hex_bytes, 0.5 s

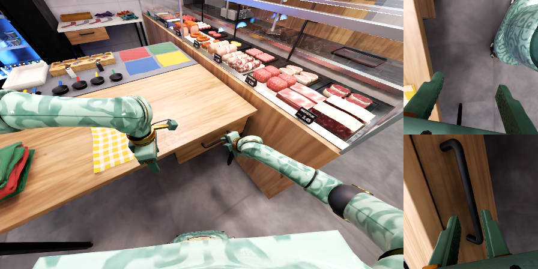R 117 580 407, -36 71 61, 37 70 -61, 27. L -159 418 223, 1 100 -2, 23 -2 -97, 66. Base. Head -4 52. Camera 1351, 0 78 62, 100 0 0

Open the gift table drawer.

8058079BA8037F7805BA480080080080080080065C800800800800800
